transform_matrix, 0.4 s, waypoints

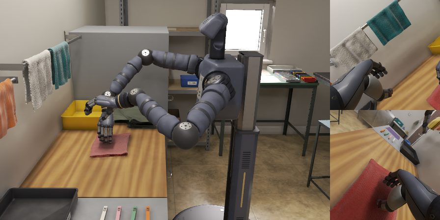R 572 -6 42, 0 4 -100, 0 100 4, 51, tips 15 14 125, 21 80 126, 4 80 125, -13 81 122, -27 82 109. L 597 191 242, 55 -14 -83, -80 20 -56, 44, tips 15 -17 124, 21 -76 125, 4 -77 126, -13 -77 122, -28 -79 109. Base. Camera 330 1514 731, -2 -94 -33, -100 2 1
right matrix: -1.000 0.000 -0.005 0.572 0.000 0.999 0.036 -0.006 0.005 0.036 -0.999 0.042; gripper: 0.051; thumb: 0.015 0.014 0.125; index: 0.021 0.080 0.126; middle: 0.004 0.080 0.125; ring: -0.013 0.081 0.122; little: -0.027 0.082 0.109
left matrix: -0.240 -0.803 0.545 0.597 -0.971 0.199 -0.136 0.191 0.001 -0.562 -0.827 0.242; gripper: 0.044; thumb: 0.015 -0.017 0.124; index: 0.021 -0.076 0.125; middle: 0.004 -0.077 0.126; ring: -0.013 -0.077 0.122; little: -0.028 -0.079 0.109
base: 0.000 0.000 0.000

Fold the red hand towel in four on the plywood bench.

right matrix: -1.000 0.000 0.004 0.567 0.000 0.999 0.037 -0.006 -0.004 0.037 -0.999 0.023; middle: 0.004 0.079 0.125
left matrix: -0.240 -0.803 0.545 0.597 -0.971 0.198 -0.135 0.191 0.001 -0.562 -0.827 0.242; thumb: 0.015 -0.018 0.124; middle: 0.004 -0.077 0.125
